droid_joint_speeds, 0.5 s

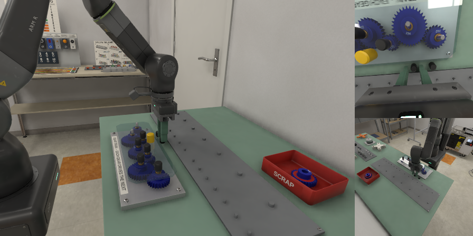R joints -18 37 99 0 44 19, 495 71 13, 0 0 -100, 2 100 0, 29. Torso joints 390. Base. Camera 310 -550 323, 33 87 -35, 94 -34 3

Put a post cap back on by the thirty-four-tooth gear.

[0.00, 0.03, 0.00, 0.00, -0.03, 0.00, 1.00, 0.000, 0.000, 0.000, 0.000]
